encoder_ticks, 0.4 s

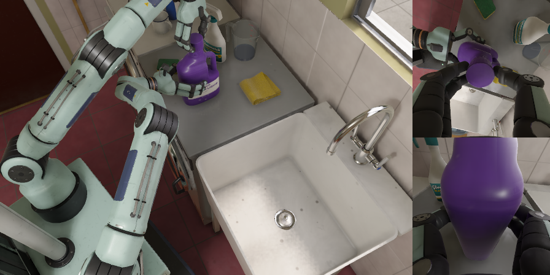R joints -32 82 29 72 86 -101 63, 712 238 970, 92 -20 -34, -21 -98 0, 85, tips 0 -56 176, 15 52 178, -15 51 178. L joints -27 58 -66 42 -7 117 138, 732 236 1151, 0 0 -100, 98 18 0, 47, tips 0 35 176, 15 -34 178, -15 -35 178. Torso joints 528. Camera 178 -529 1998, 31 43 -85, 75 -66 -6
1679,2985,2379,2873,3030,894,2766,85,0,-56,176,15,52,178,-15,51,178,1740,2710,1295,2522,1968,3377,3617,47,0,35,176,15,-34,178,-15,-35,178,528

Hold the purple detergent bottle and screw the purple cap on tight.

1678,2986,2379,2872,3030,894,2766,70,0,-28,172,15,30,175,-15,29,175,1732,2711,1297,2557,1992,3337,3629,32,0,11,169,15,-16,173,-15,-15,173,527
